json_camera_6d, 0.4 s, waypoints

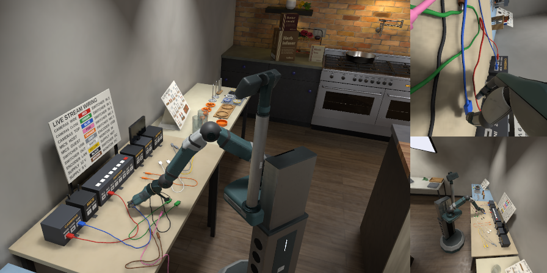R -379 356 1764, -52 39 76, -70 32 -64, 21, tips 15 22 124, 15 73 126, 7 44 75. Base. Camera 2043, 3 -88 -48
{"arm": {"position": [-0.379, 0.356, 1.764], "rotation": [0.491, 0.865, -0.104, -0.697, 0.318, -0.642], "gripper": 0.021, "thumb": [0.015, 0.022, 0.124], "index": [0.015, 0.073, 0.126], "middle": [0.007, 0.044, 0.075]}, "base": [0.000, 0.000, 0.000]}

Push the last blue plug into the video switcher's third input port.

{"arm": {"position": [-0.385, 0.366, 1.775], "rotation": [0.485, 0.868, -0.105, -0.702, 0.315, -0.639], "gripper": 0.021, "thumb": [0.015, 0.022, 0.124], "index": [0.015, 0.073, 0.125], "middle": [0.007, 0.044, 0.075]}, "base": [0.000, 0.000, 0.000]}
